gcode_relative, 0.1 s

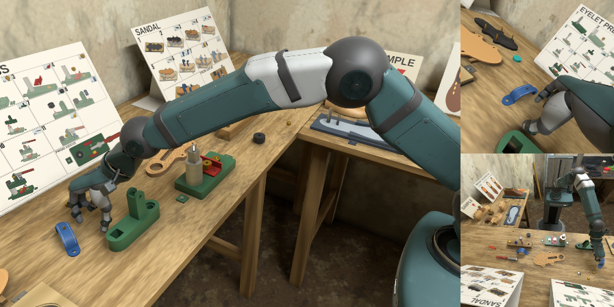R 719 282 28, -2 17 -98, 99 14 0, 29, tips 16 16 124, 15 77 126, 6 44 74. Base. Camera 217 602 554, 41 -73 -55, -86 -51 3

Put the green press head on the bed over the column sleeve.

G91 G1 X-0.3 Y-0.4 Z10.9 A0.0 B0.0 C0.0 S29.1
